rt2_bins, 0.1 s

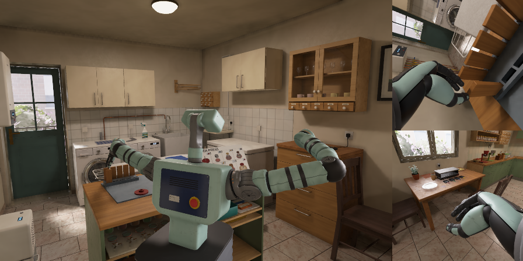R 505 -518 1171, 68 -2 -73, -3 -100 0, 16, tips 13 25 104, 18 54 106, 3 54 105. L 319 853 1018, -33 17 -93, -47 -88 0, 15, tips 13 -25 105, 18 -53 105, 4 -53 105. Base. Camera -838 -484 1474, 88 47 -12, 47 -88 -1

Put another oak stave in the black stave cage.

0 128 128 128 128 128 128 205 128 128 128 128 128 128 128 128 128 128 128 128 128 128 128 208 128 128 128 128 128 128 128 128 128 128 128 128
